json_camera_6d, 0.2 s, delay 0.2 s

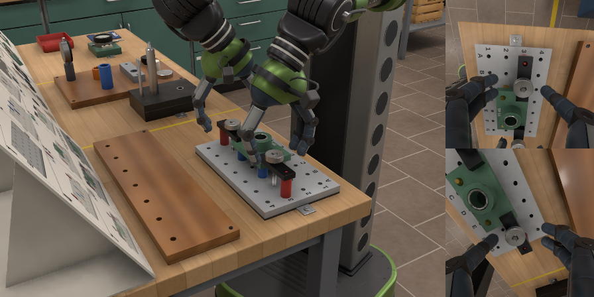R 11 -53 895, 3 87 48, -99 8 -8, 63, tips 0 -41 146, 12 40 147, -12 39 147. L 89 3 788, 4 88 48, -90 24 -37, 63, tips 0 40 146, 12 -40 147, -12 -39 147. Base. Camera 468, -3 -88 -48
{"right": {"position": [0.011, -0.053, 0.895], "rotation": [0.105, 0.478, -0.872, -0.994, 0.080, -0.076], "gripper": 0.063, "thumb": [0.000, -0.041, 0.146], "index": [0.012, 0.040, 0.147], "middle": [-0.012, 0.039, 0.147]}, "left": {"position": [0.089, 0.003, 0.788], "rotation": [0.444, 0.416, -0.794, -0.895, 0.244, -0.373], "gripper": 0.063, "thumb": [0.000, 0.040, 0.146], "index": [0.012, -0.040, 0.147], "middle": [-0.012, -0.039, 0.147]}, "base": [0.000, 0.000, 0.000]}

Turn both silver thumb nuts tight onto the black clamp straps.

{"right": {"position": [0.018, -0.054, 0.895], "rotation": [0.105, 0.478, -0.872, -0.994, 0.080, -0.075], "gripper": 0.049, "thumb": [0.000, -0.033, 0.146], "index": [0.012, 0.032, 0.147], "middle": [-0.012, 0.032, 0.147]}, "left": {"position": [0.084, 0.004, 0.785], "rotation": [0.444, 0.416, -0.794, -0.895, 0.244, -0.373], "gripper": 0.048, "thumb": [0.000, 0.032, 0.146], "index": [0.012, -0.032, 0.147], "middle": [-0.012, -0.032, 0.147]}, "base": [0.000, 0.000, 0.000]}
